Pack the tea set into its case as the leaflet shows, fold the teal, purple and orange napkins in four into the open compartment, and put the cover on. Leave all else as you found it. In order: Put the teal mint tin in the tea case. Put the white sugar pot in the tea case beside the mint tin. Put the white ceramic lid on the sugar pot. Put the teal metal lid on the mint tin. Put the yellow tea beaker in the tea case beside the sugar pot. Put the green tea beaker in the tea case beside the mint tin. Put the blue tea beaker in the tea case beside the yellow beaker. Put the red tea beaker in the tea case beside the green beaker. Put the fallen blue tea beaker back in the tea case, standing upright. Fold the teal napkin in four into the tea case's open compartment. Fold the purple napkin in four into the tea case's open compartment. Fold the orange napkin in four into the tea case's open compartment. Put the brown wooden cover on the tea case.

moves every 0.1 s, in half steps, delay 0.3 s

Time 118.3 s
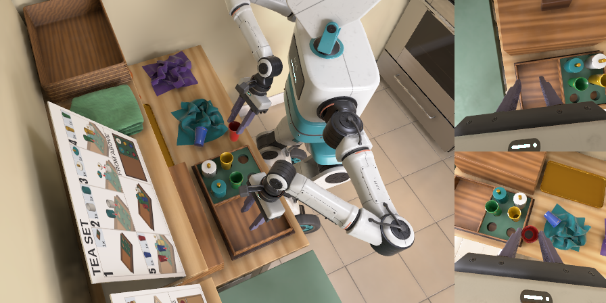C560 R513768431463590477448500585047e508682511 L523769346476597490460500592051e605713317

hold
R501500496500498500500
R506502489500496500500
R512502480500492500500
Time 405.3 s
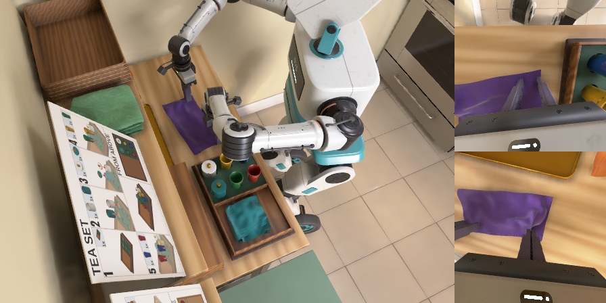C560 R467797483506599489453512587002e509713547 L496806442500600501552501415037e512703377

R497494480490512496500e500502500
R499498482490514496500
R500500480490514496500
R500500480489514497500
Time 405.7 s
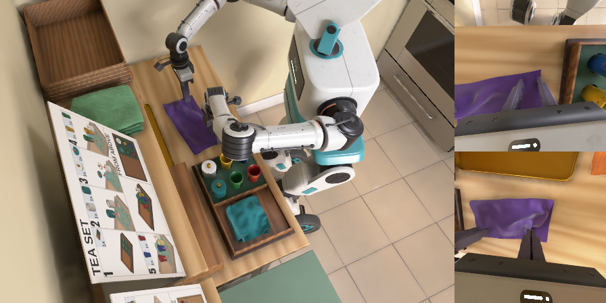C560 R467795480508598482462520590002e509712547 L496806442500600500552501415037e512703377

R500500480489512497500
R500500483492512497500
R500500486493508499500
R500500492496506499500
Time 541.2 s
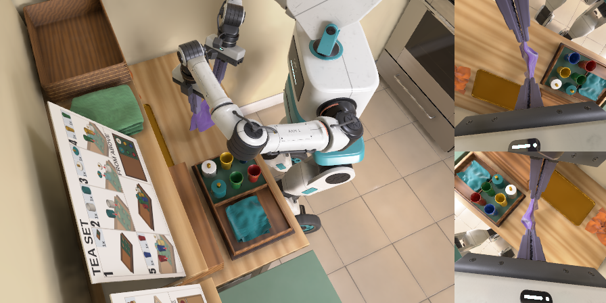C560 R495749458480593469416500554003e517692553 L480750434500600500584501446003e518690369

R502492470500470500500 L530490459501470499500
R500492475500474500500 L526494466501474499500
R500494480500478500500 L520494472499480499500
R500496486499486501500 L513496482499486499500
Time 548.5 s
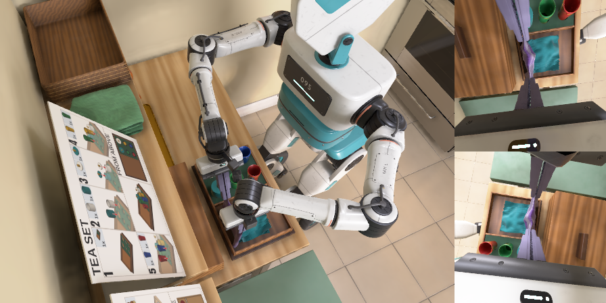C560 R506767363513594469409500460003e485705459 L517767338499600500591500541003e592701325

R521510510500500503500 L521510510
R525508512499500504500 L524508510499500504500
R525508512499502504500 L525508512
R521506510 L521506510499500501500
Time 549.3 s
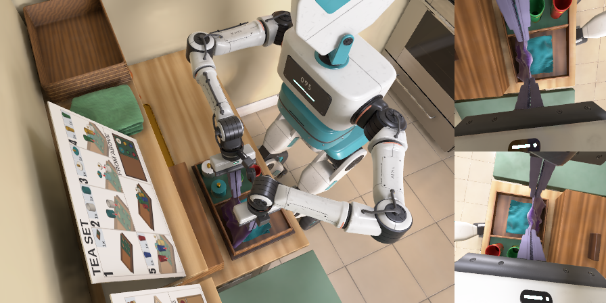C560 R514771367510594467408496461003e484705461 L525772341496600499592504540003e600703322

hold
R500500500
hold
hold
R501502501 L501502501501500501500
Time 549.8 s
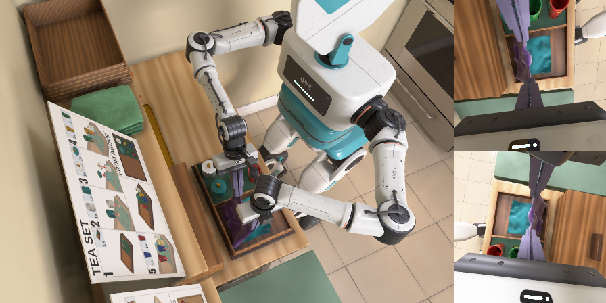C560 R515771368509594467408495461003e484704461 L527772342496600498592505540003e602703322

R504504501501500501500 L503502503
R507508501500502503500 L506506503500500503500
R510510504499502504500 L510512504499500504500
R515514507499500504500 L514516506497500506500
R517518509497502506500 L518518507497500506500
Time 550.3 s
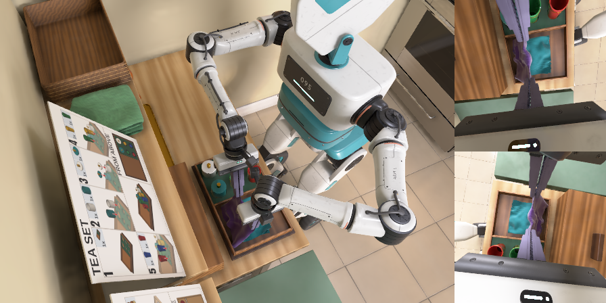C560 R516772368508594467408495462003e484704461 L527773342495600499592505540003e603703322

R520522509497502506500 L520522509497500506500e524502496
R518522507497502506500 L520522509497498506500
R520522509497502506500 L518520507497500506500
R520522509497502506500 L518522507497500506500
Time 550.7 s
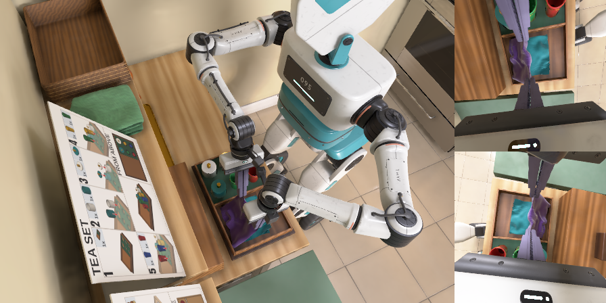C560 R519776370504594465407491463003e484704461 L530776344491600497591510539003e607705321

R518520507497502506500e506496492 L518522507497500506500
R517520509499502504500e506496492 L518522507497500506500
R517518509499502504500 L518520507497498506500
R515520507497502506500 L515518507497500506500
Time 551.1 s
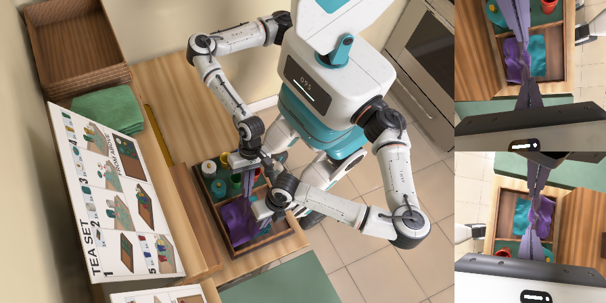C560 R523780371500593463407486465003e485705460 L535781345486599494591515540003e612706320

R517520506497502506500 L514518506500500506500
R515518507499502504500 L515520507499500504500
R514518506499500504500 L515520507499500504500
R514518506499500504500 L514518506497500506500
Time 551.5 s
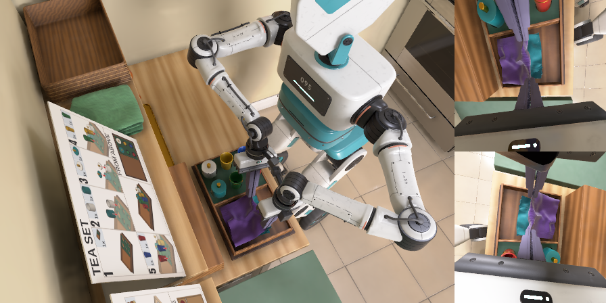C560 R527785373495592461407481467003e486705458 L538785347482598492590520539003e617708319

R515518507499502504500 L514518506497500506500
R514518509497502506500 L514518506497500506500
R513518507497502506500 L514516506499500504500
R514516506499502504500 L514516506499500504500
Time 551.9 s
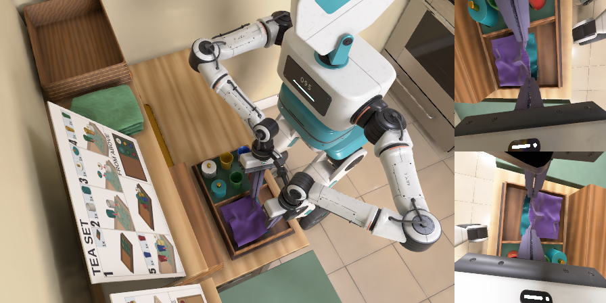C560 R530788374492591460408478468003e487706455 L541790348478597491589524539003e621711319

R513514504499502504500 L513514507499500504500
R510512504 L508512506
R506508503500500503500 L506508503500500503500
R503506503 L504506501
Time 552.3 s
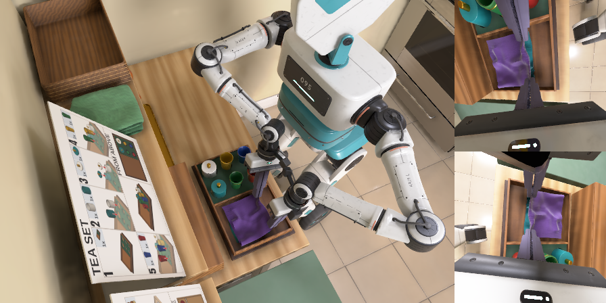C560 R533792376488590459408474470003e489708453 L544793349475596489588528538003e625713319

hold
hold
hold
R500500500500502500517 L500500500500500500517
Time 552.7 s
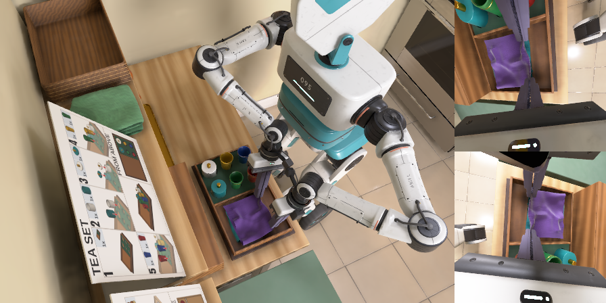C560 R534794376486590459409473470003e490709451 L546795350473596489588529538003e627714320

hold
hold
hold
hold
hold
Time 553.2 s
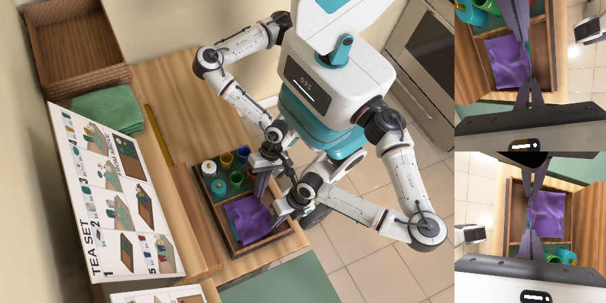C560 R534794376486590459408473471010e490709451 L546795350473596489588529538017e627714320

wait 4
L500498500
R503498500 L501498501
R506496503 L503498503
R507496504e504490496 L507496504
R510496504 L510494504
R511494503 L511494503
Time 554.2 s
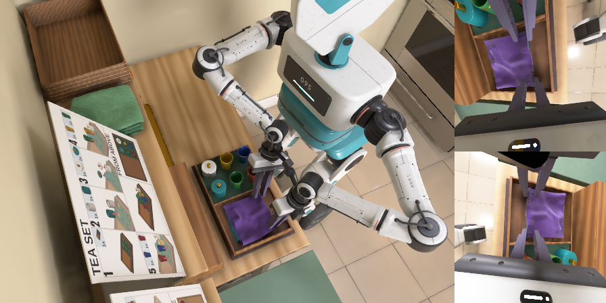C560 R535794376486590459408473471020e490709451 L546795350473596489588529538020e627714320

R513492504 L513492504
R511488506 L514488506500500497500
R511486506500498497500 L513486504
R513484504501498496500 L510484504500500497500
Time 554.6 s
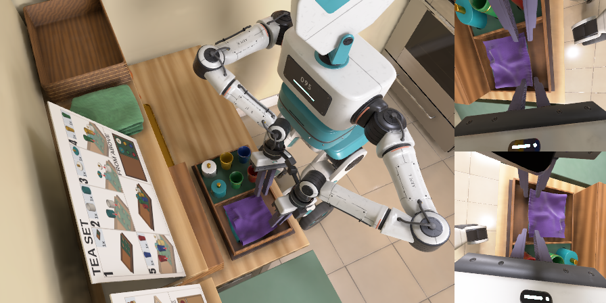C560 R537793377486590459408473471020e491707450 L548794351473596489588529538020e629714320

R510480504501498496500 L510480504501500496500
R508474503501498496500 L508476503503500494500
R504468501503498494500 L506470503503500494500
R503464500503498494500 L501464501503500494500e493476501
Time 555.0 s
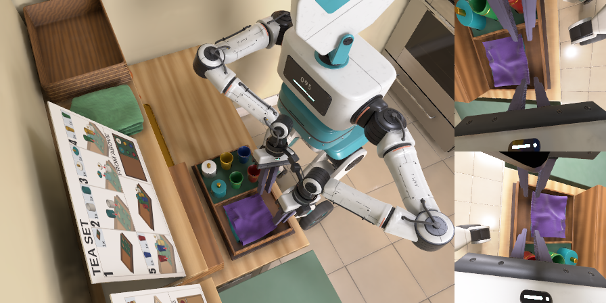C560 R539790378488590459408474470020e491706450 L550791352475596489588528539020e630713320

R500458497503498494500 L499458499503500492500e490476498
R499454499504496493500 L497454497503500492500e490482498
R497454497503496492500 L497454497504500493500e490478501
R496456499503498492500 L499456499504500493500e490480501
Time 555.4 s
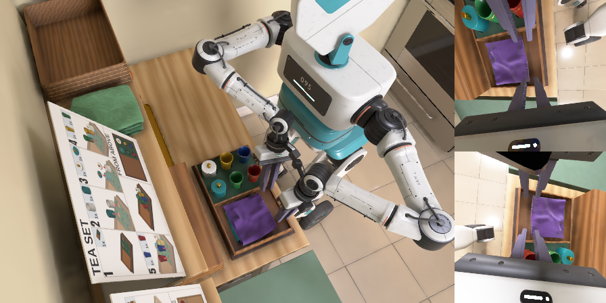C560 R540783379492591460408478468020e490703452 L552784353478597491589523539020e630710320

R496462499503498494500 L499462499501500493500
R497468497501498496500 L499470499501500493500
R499480499 L499480499
R499488499501500499500 L499486499501500499500
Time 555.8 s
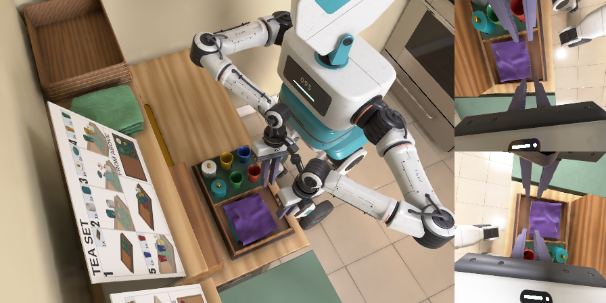C560 R540773378498593463407484466020e488699456 L551774352484598494590517540020e628705320

R501494499
hold
R500500500
hold
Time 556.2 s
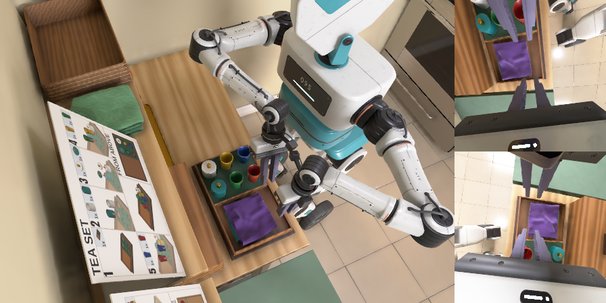C560 R539768378500593463407487465020e488698457 L551769352487599495591514540020e626703320

B500500499
B500500492
B500500479
B500500465
R499500501 L497500500 B500500452
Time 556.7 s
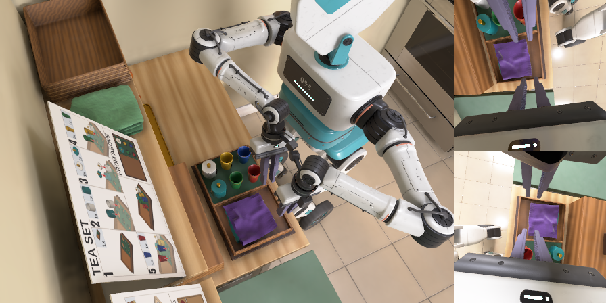C560 R539768378500593464407487465020e488698457 L551769352487599495591514539020e626703320

R499500501 B500500441
L499500501 B500500433
B500500428
B500500427
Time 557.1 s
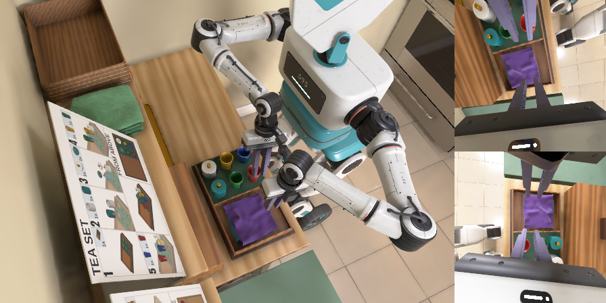C560 R531768385496593464404487476020e489698467 L539769358486599497595514529020e613703318

B500500429
B500500434
B500500442
B500500453
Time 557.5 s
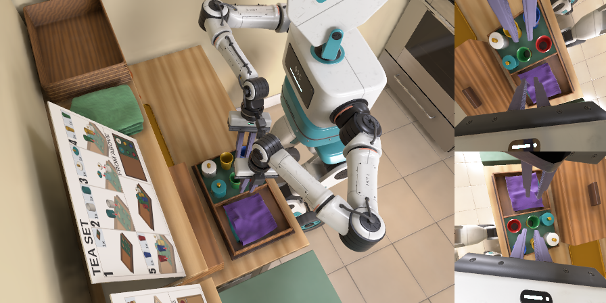C560 R517768401488593466401487497020e494698490 L519769373486599500599514507020e583703318

B500500466
B500500481
L501500499
R501500499
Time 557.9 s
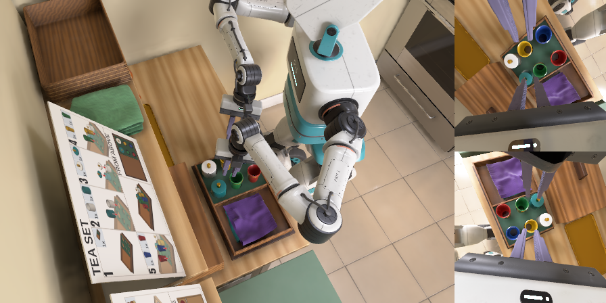C560 R510768415483593468402487514020e502698508 L507769387486599502599514491020e559703322

hold
hold
hold
R494502506500502500500e497494506 Le500490500
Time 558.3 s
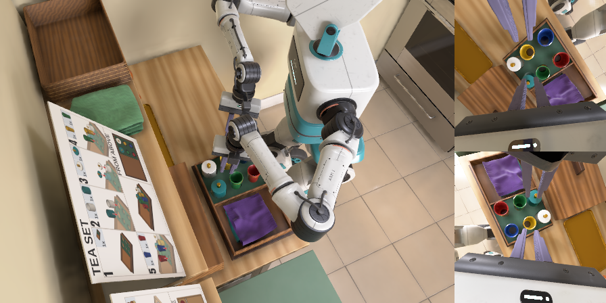C560 R509768416482593468402487516020e504698511 L506769388486599502598514489020e555703323

R486502514499504499503e497496517
R471506528499508499500
R456508543500514497504
R440508556499518496500
R429510567499522496500
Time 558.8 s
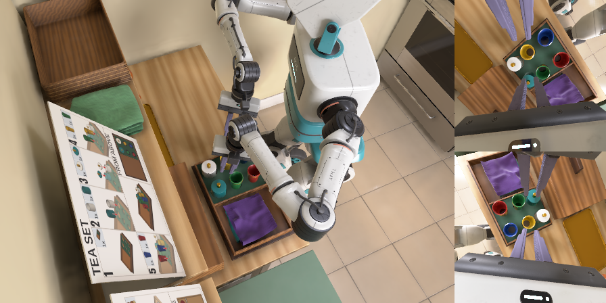C560 R508768418482593468402487517020e503697512 L506769388486599502598514489020e555702323

R423514576499524496500
R420514578497524497500e513512574
R419514577496524496503e516510568
R419512577497524494500
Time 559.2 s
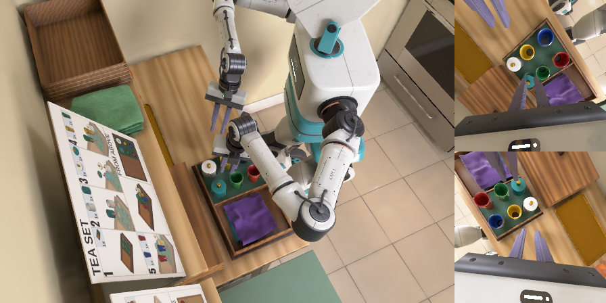C560 R496770429481593470405490530024e504700524 L506769388486599502598514489020e555702323

R420512578499524496500
R420512578499524496500
R419514577499524496500
R420514576499526496500
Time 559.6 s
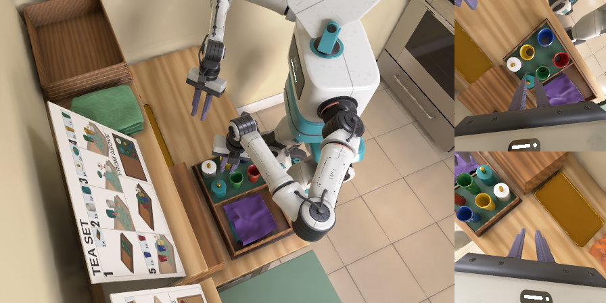C560 R478773446479593471412494546027e507703539 L506769388486599502598514489020e555702323

R423516573497524497500e510508521
R424518569499524499500
R424520560499524501500
R427524554499522501500
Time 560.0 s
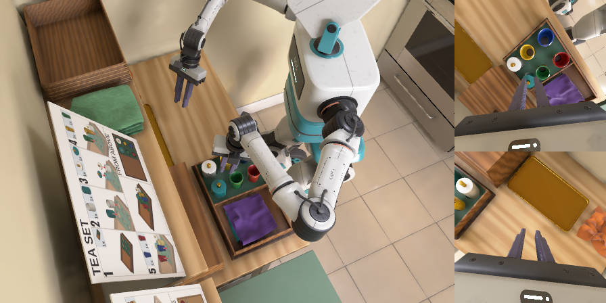C560 R461776463477594474422498562027e510707548 L506769388486599502598514489020e555702323

R429528550499520501500
R430530546499520504500
R432530545497522506500
R432530545499522504500
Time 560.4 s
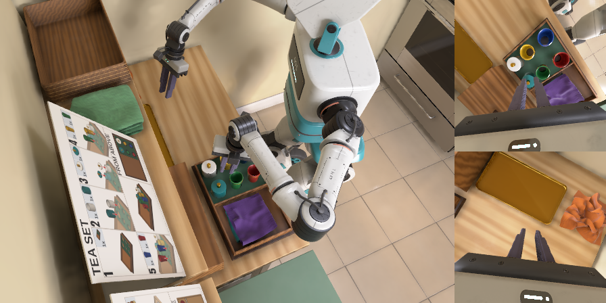C560 R445780477474594476433500575027e511710550 L506769388486599502598514489020e555702323

R433528543499520504500e489514477
R437528542499520504500e490512476
R444524538499518504500
R454520531499514504500
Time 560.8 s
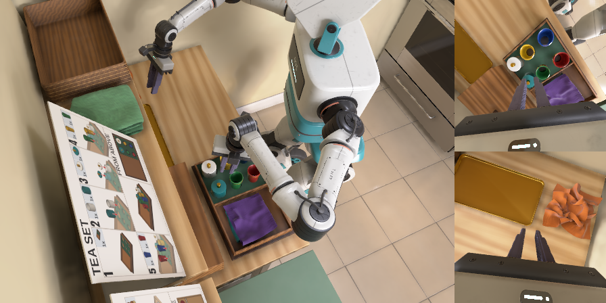C560 R429787487469593479446500584027e509715547 L506769388486599502598514489020e555702323

R469514520500510503500
R480506511
hold
R497502503
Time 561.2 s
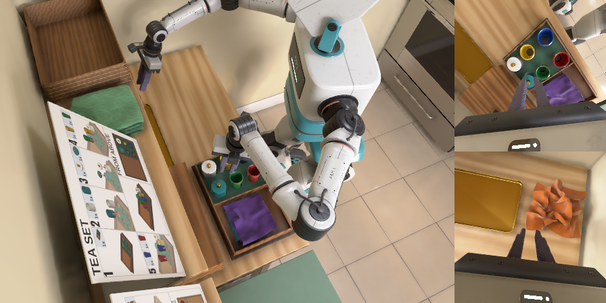C560 R418793495464592482457501590027e507718542 L506769388486599502598514489020e555701323

hold
R500500500500502500500
hold
hold
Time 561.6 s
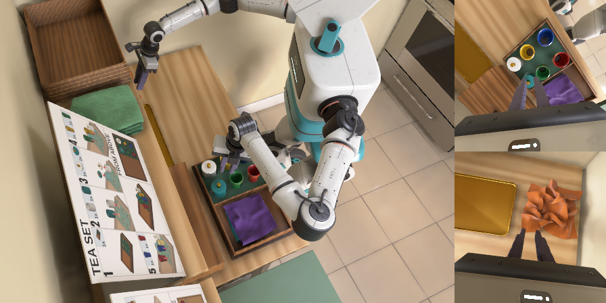C560 R415793497463591483459500591027e507719540 L506769388486599502598514489020e555701323

R500502500500498500500
R499506499500496500500
R494510497500494500500
R493514496500492500497
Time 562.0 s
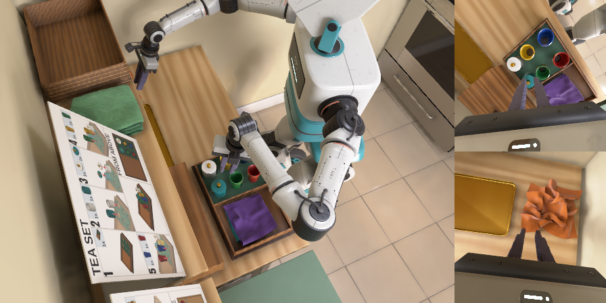C560 R415794497463591484460500592027e507719540 L506769388486599502598514489020e555701323

R492520491500488500500
R489524491500486500500
R489524491500486500500
R492522494501488501500
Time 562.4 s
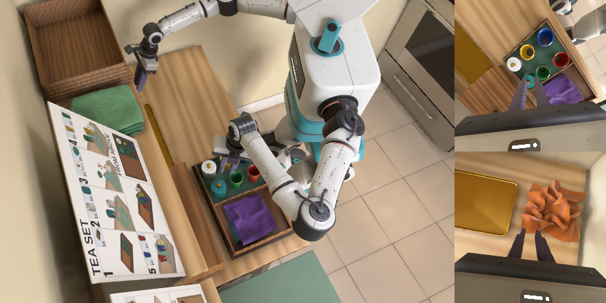C560 R414796496464592482455500589027e506720538 L506769388486599502598514489020e555701323

R494522494500490503500
R494518494499494501500
R496514499
R497510500
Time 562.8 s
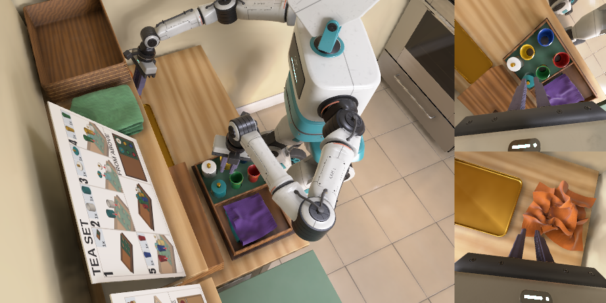C560 R412801494466591478446500584024e505724532 L506769388486599502598514489020e555701323

R499506499
R499504499
hold
hold
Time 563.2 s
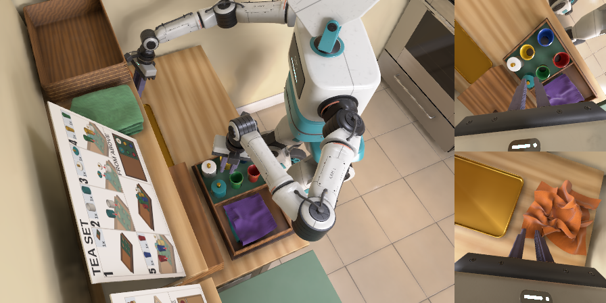C560 R411804494466591477445500583024e505727529 L506769388486599502598514489020e555701323

hold
hold
R500502500
hold
R500504500
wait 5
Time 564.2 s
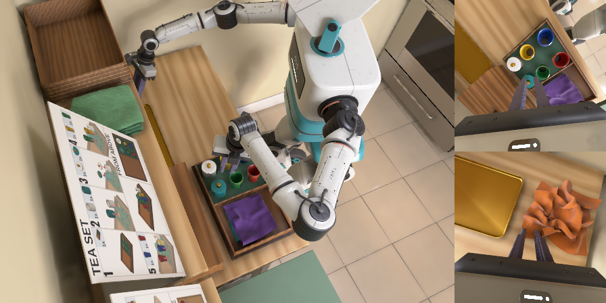C560 R411805494466591477445500583024e505727528 L506769388486599502598514489020e555701323

hold
R500504500500500500497
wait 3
R500506500
hold
R501506501501500499496
hold
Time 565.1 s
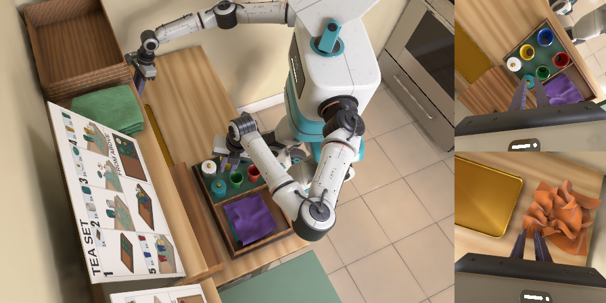C560 R411805494466591477445500583021e505727528 L506769388486599502598514489020e555701323

hold
hold
R503506500500500500496
hold
hold
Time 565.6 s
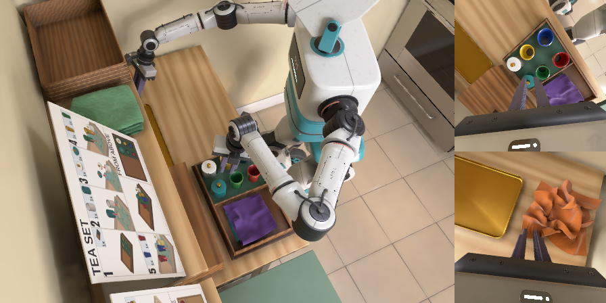C560 R411805494466591477445500583017e505727528 L506769388486599502598514489020e555701323

R500506500
R500506500501500499497
hold
R501506501
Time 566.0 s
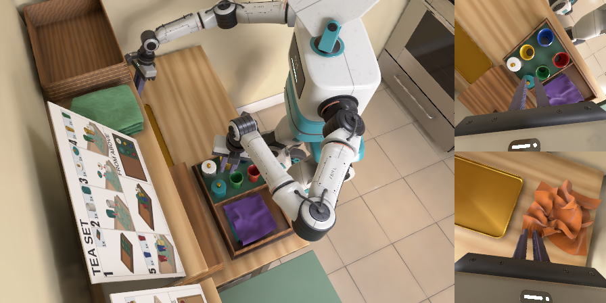C560 R411805494466591477445500583013e505727528 L506769388486599502598514489020e555701323

hold
R501506501500498500497
hold
hold
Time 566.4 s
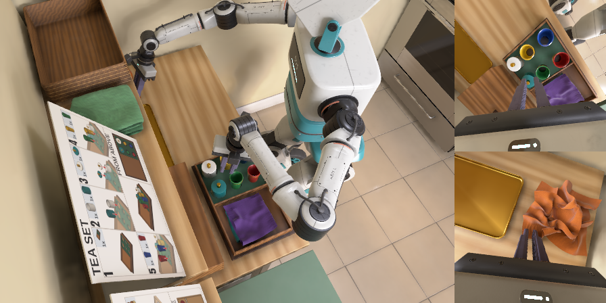C560 R411805494466591478445500583011e505727528 L506769388486599502598514489020e555701323

hold
R501506501501500499497
hold
R500506500499500499507
hold
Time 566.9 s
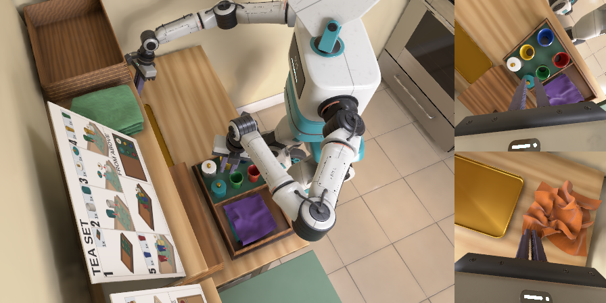C560 R411805494466591477444500583006e505727528 L506769388486599502598514489020e555701323

hold
hold
R501506501501500499495
hold
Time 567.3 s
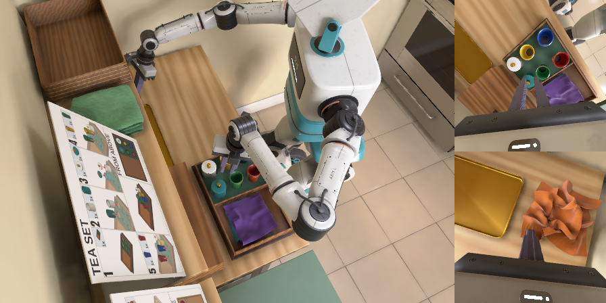C560 R411805494466591477444501583000e505727527 L506769388486599502598514489020e555701323

hold
hold
hold
hold
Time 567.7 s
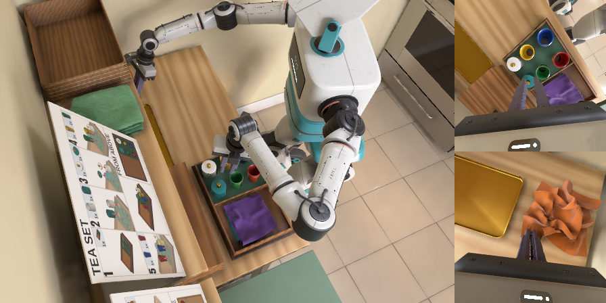C560 R411805494466591477444500583004e505727527 L506769388486599502598514489020e555701323

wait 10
R500506500
R500504500500502500500
R499502499
R497500497
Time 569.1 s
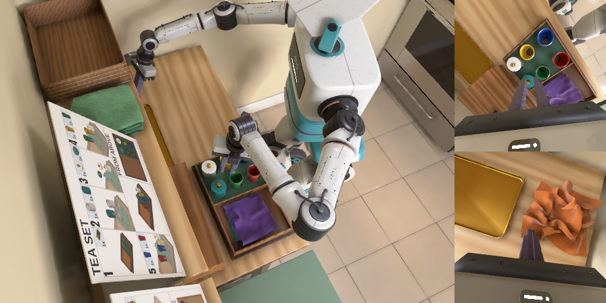C560 R411805494466591477444500583000e505727527 L506769388486599502598514489020e555701323

R496502496
R496504496
R497506497
hold
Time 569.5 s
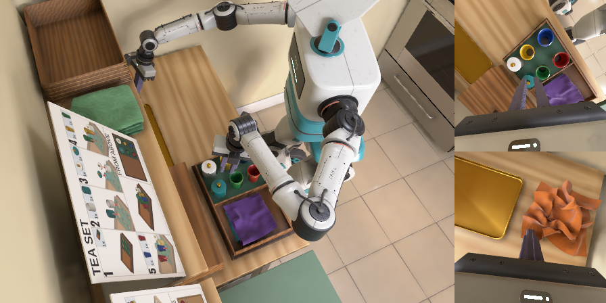C560 R410804493466591477445500583000e504727526 L506769388486599502598514489020e555701323

hold
R500508500
hold
hold
hold
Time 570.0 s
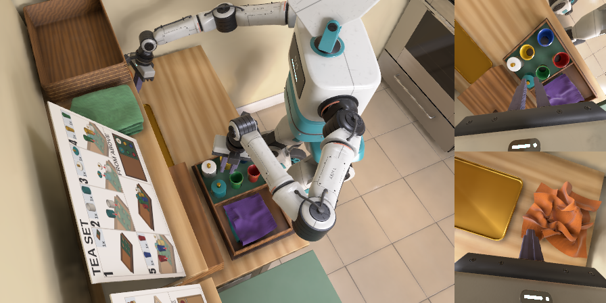C560 R410805493466591477445500583000e504728524 L506769388486599502598514489020e555701323

hold
R500506500
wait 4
R501504499
hold
hold
R501504501
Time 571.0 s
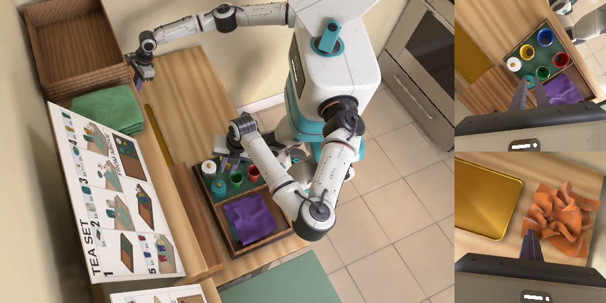C560 R409805493466591477445500583000e504728523 L506769388486599502598514489020e555701323

hold
R504506501501500499500
R510506504
R514506506503500497500
R517508509
R520508512503500494500
